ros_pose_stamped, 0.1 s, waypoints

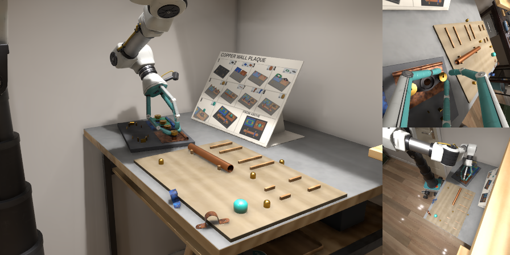R 512 -113 54, -7 -66 -75, -92 -25 31, 26, tips 0 -22 199, 12 7 196, -19 12 199. Base. Camera -274 -927 406, 69 66 -29, 69 -73 -1
pose: {position: {x: 0.5118, y: -0.1127, z: 0.0544}, orientation: {x: 0.774, y: -0.525, z: 0.165, w: 0.312}}
gripper: {position: 0.0257}
thumb: {thumb_x: 0.0000, thumb_y: -0.0218, thumb_z: 0.1992}
index: {index_x: 0.0119, index_y: 0.0071, index_z: 0.1965}
middle: {middle_x: -0.0186, middle_y: 0.0120, middle_z: 0.1994}
base: {forward: 0.0000, left: 0.0000, turn_left: 0.000}

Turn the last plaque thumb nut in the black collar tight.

pose: {position: {x: 0.5121, y: -0.1125, z: 0.0540}, orientation: {x: 0.774, y: -0.525, z: 0.165, w: 0.312}}
gripper: {position: 0.0345}
thumb: {thumb_x: 0.0000, thumb_y: -0.0238, thumb_z: 0.1991}
index: {index_x: 0.0196, index_y: 0.0112, index_z: 0.1985}
middle: {middle_x: -0.0209, middle_y: 0.0127, middle_z: 0.1996}
base: {forward: -0.0001, left: 0.0000, turn_left: 0.000}
